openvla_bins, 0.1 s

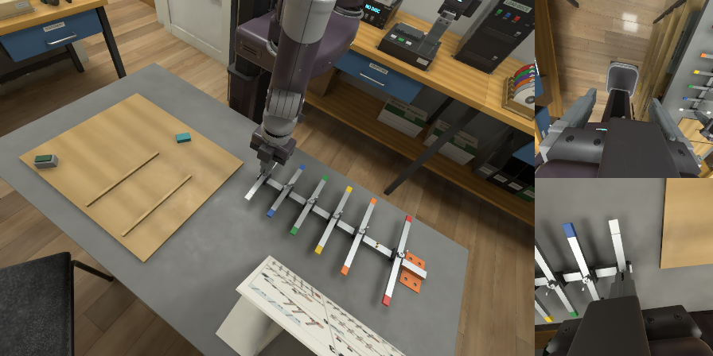R -2 -25 667, -16 56 81, -86 -49 17, 2. L 427 -360 664, -16 56 81, -55 64 -54, 94. Base. Camera 593, 16 -56 -81

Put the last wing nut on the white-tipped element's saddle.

128 129 128 128 128 128 1 128 128 128 128 128 128 255 128 128 128
